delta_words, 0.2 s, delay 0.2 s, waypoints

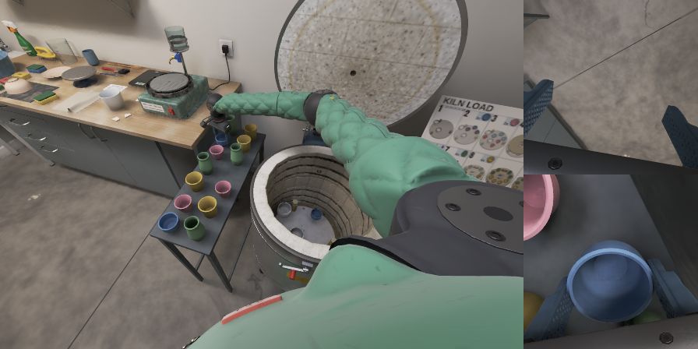R -205 715 839, 0 100 0, -81 0 59, 71. L -861 214 36, 0 100 0, -87 0 -50, 110. Base. Head -30 50. Camera 1267, 1 77 64, 100 -1 0

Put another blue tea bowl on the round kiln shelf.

R right 10 up 60 tipaway 0 close 6 L away 1 tipaway 0 B500500500
